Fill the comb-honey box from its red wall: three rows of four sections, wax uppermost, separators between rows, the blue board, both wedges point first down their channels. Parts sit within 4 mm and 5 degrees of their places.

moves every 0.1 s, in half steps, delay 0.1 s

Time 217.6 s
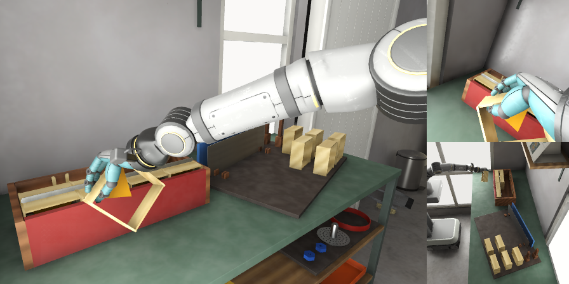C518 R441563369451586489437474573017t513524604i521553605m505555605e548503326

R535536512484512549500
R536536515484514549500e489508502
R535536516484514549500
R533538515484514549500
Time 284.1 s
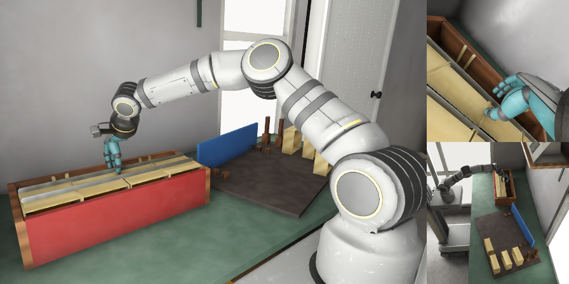C518 R430573425502600497440504580038t513514605i520565605m506565605e520506383

R529468517500498500500
R550476529500496500500
R576488544500494500500
R597494556502492501500
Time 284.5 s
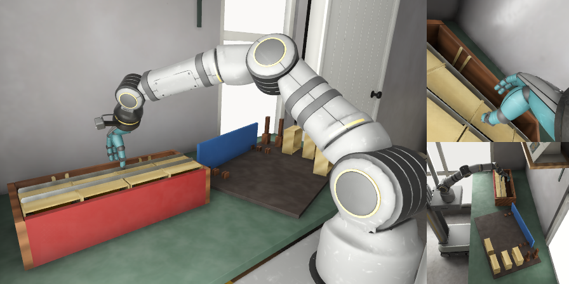C518 R435568428502600497440503580054t513506605i520573605m506573605e525502384

R615498566502490501500e589472519
R623500571502490501500e596478519
R628500575500490500500
R628500575500490500500
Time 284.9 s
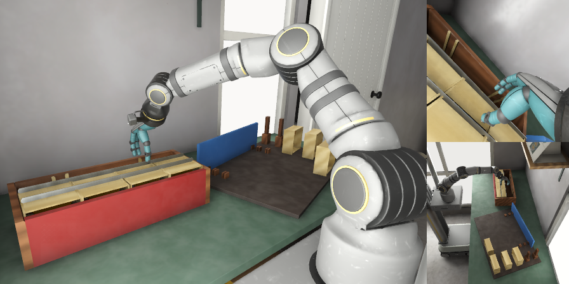C518 R449568436501600498436502577054t513506605i520573605m506573605e535499386

R630498576502488501500
R630498576502488501500
R630500576502488501500
R629500573502490501500e594524518
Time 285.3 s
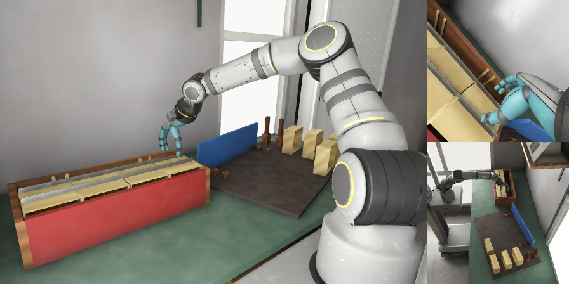C518 R468568448501600499432502573054t513506605i520573605m506573605e549498388

R628500575502490501500
R628500575501490503500
R630498576502490501500
R630500576502488501500
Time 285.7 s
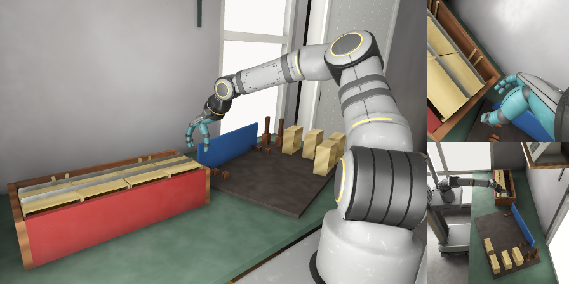C518 R487568459500600499428501569054t513506605i520573605m506573605e563502391

R630500576502488501500
R628500575502488501500
R627500574502490501500
R624500570502490501500e541562518
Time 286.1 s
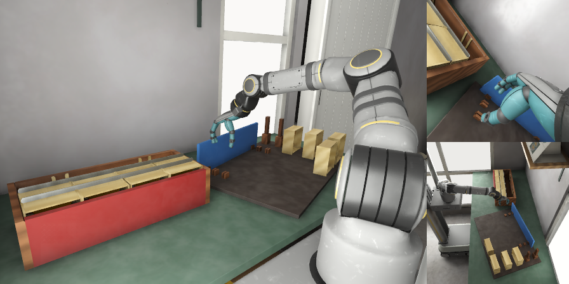C518 R506568470500600500424500565054t513506605i520573605m506573605e574509393

R612500563500490500500
R597502553500492500500
R570506540
R545510526
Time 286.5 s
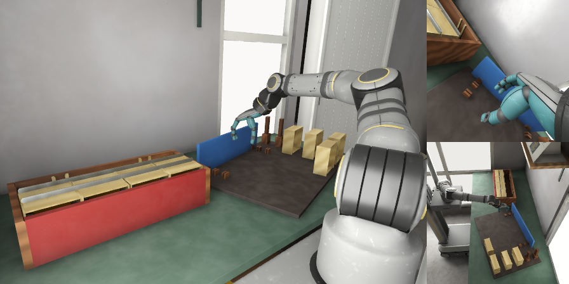C518 R524568480499600500421499561054t513506605i520573605m506573605e579518395

R524510514500498500500
hold
hold
hold
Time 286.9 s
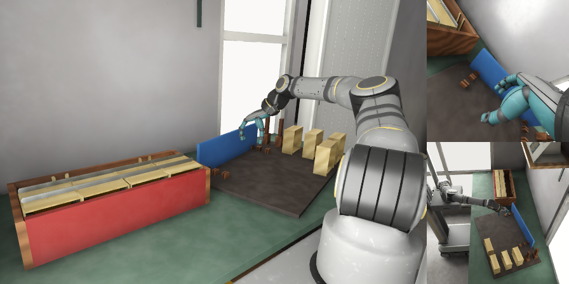C518 R529569484499600500420499560054t513506605i520573605m506573605e579521396

hold
hold
hold
R497500501
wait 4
B499497500
B495490500
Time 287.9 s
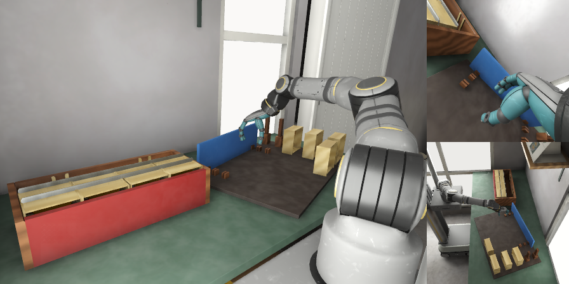C518 R529569484499600500420499560054t513506605i520573605m506573605e579521397

R500500500 B490480500
B484469500
B479458500
B474450500
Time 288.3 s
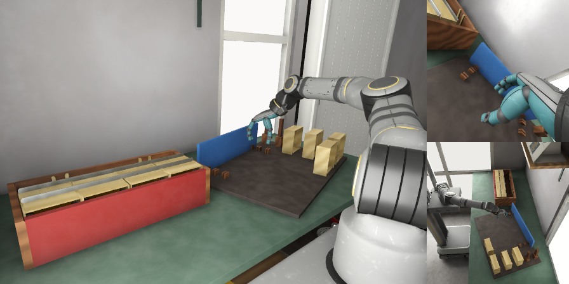C518 R539569486499600500420499560054t513506605i520573605m506573605e586521398

B471444500
B469440500
B469438500
B469439500
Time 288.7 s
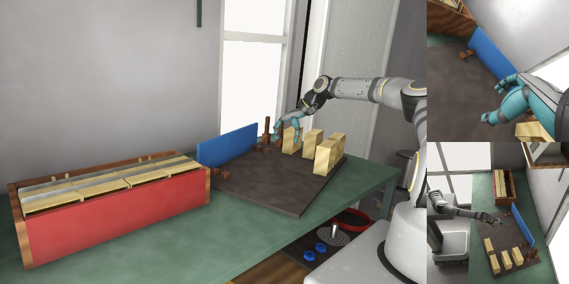C518 R565569490499600500420499560054t513506605i520573605m506573605e611521403

B470442500
B472446500
R498498499 B476452500
B480460500
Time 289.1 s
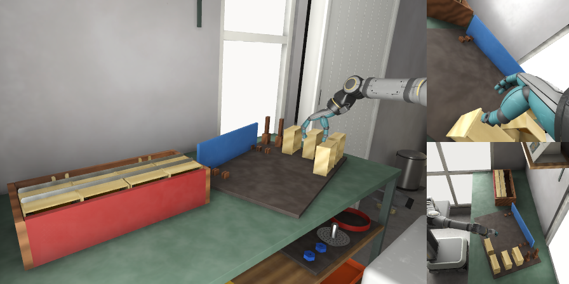C518 R591569495499600500420499560054t513506605i520573605m506573605e637521408

B485471500
B491482500
hold
hold
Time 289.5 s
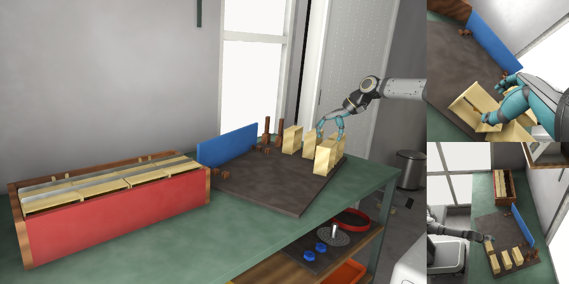C518 R603569498499600500420499560054t513506605i520573605m506573605e651521411

hold
hold
hold
R500514500
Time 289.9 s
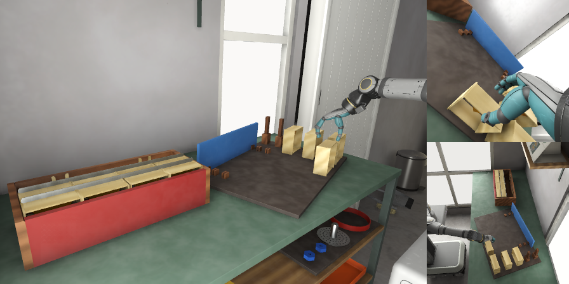C518 R602569498499600500420499560054t513506605i520573605m506573605e652521411

R500528500500498500500
R500538500
R500536500
R500526500
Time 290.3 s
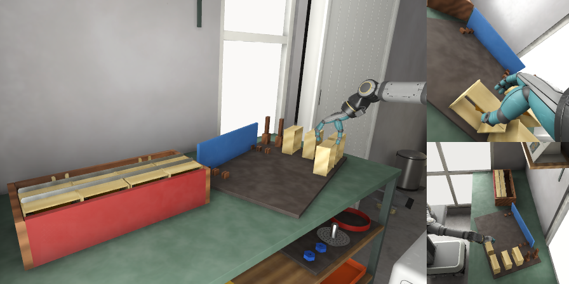C518 R602573498499600500419499559054t513506605i520573605m506573605e652522411

hold
hold
hold
hold
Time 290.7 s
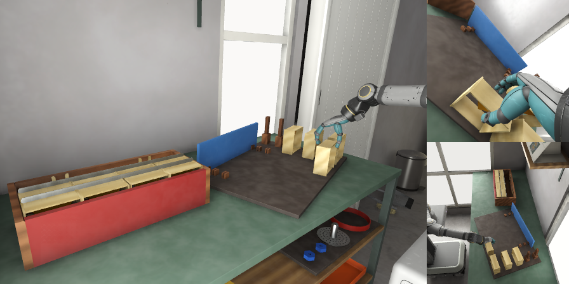C518 R602576498499600500419499559054t513506605i520573605m506573605e652524411

hold
Rt500505500i500495500m500495500
hold
Rt500505500i500495500m500495500
Rt500504500i500495500m500495500
Rt500504500i500495500m500495500
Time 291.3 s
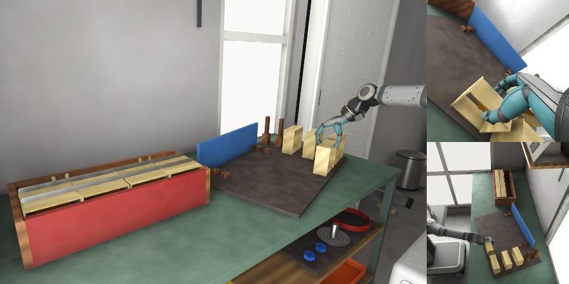C518 R602576498499600500419499559046t513510605i520568605m506568605e652524411

Rt500504500
Rt500501500i500499500m500499500
Rt500506499i500498499m500498499
Ri500498500
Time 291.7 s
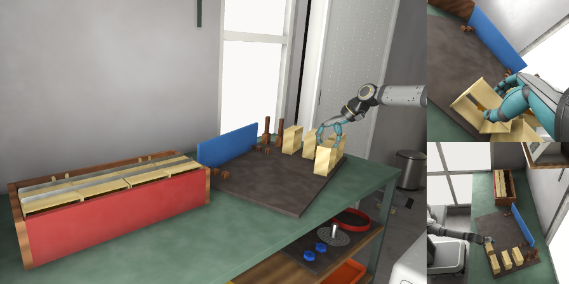C518 R602576498499600500419499559040t513512605i520565605m506565605e652524411

Rt500508499i500496500m500496499
R500486500
R500460500
R497424501
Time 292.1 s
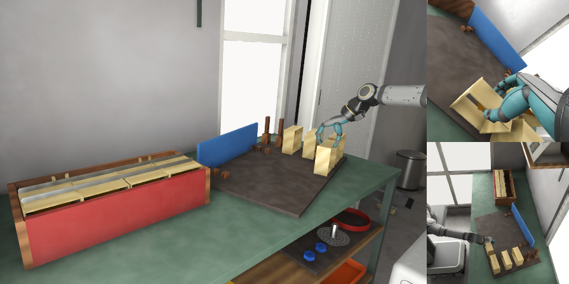C518 R602575498499600500419499559038t513513604i520564606m506564605e652523411

R492392497t501507499
R481372492
R465368484500502500500
R441380472500506500500e471446485
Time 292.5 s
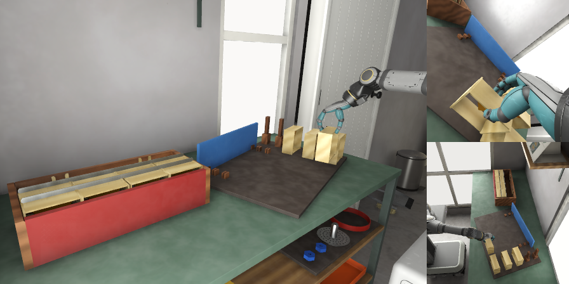C518 R601560498499600500419499559038t513513604i520564606m506564605e650518410

R414402459500508500500
R392428449500510500500
R376456440500510500500
R367478436500512500500
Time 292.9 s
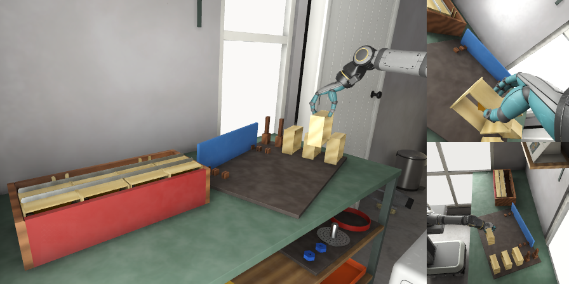C518 R589545492499600501422499562038t513513604i520564606m506564605e646510408

R363490434500512500500
R359496434500512500500e445462485
R359498434500512500500e439468487
R359500434500512500500
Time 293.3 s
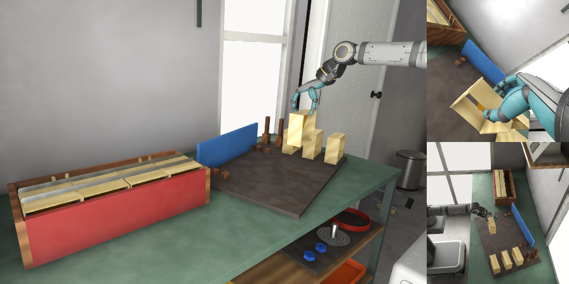C518 R568543482499600501426499567038t513513604i520564606m506564605e639502405

R359500434500512500500
R360500432500512500500
R360498432500512500500
R360498432499512502500
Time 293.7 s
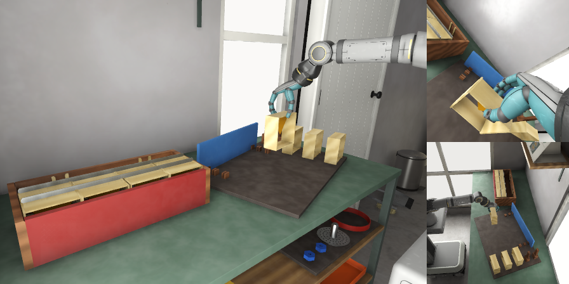C518 R547544472500600500430500572038t513513604i520564606m506564605e628498403

R361498435499512502500e404508493
R362498436500512500500e401516493
R367498436500512500500e397524491
R381498444500512500500
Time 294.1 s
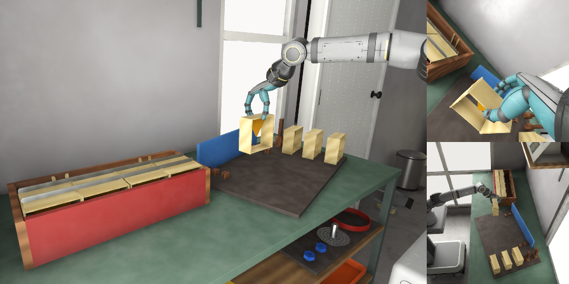C518 R524544461500600500435500576038t513513604i520564606m506564605e610499401

R402498453
R431500466500506500500
R460500480
R482500490
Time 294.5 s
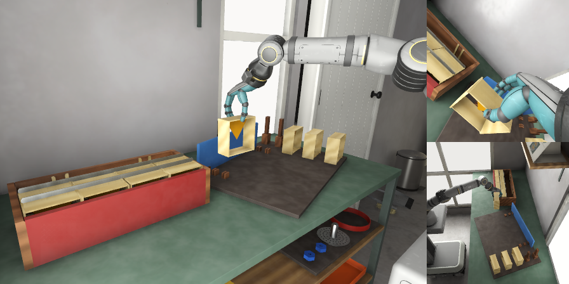C518 R512544455500600499438500579038t513513604i520564606m506564605e600502400

hold
hold
hold
hold
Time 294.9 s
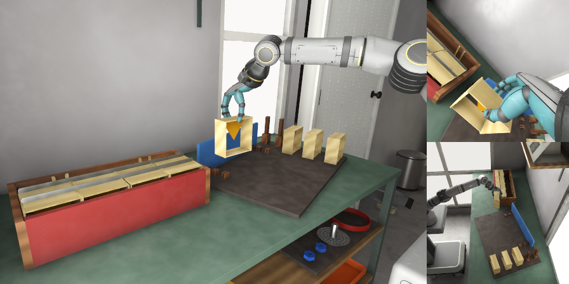C518 R510544454500600500439500579038t513513604i520564606m506564605e598503399

hold
hold
R503498502
hold
hold
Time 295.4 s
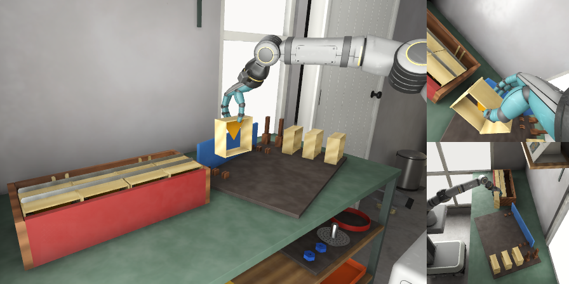C518 R510544454500600500439500579038t513513604i520564606m506564605e598503399

hold
hold
B501502500
B502507500
B505516500
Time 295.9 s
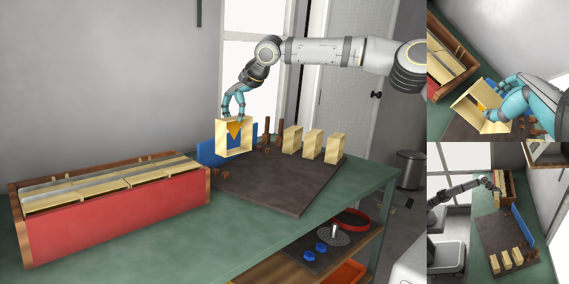C518 R510543454500600500439500579038t513513604i520564606m506564605e598503399

B508525500
B511534500
B513541500
B515548500
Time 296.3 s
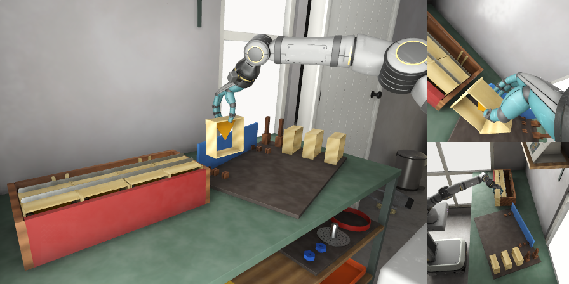C518 R502543451500600499439500579038t513513604i520564606m506564605e589503396

B517554500
B518560499
B520564499
B521567500
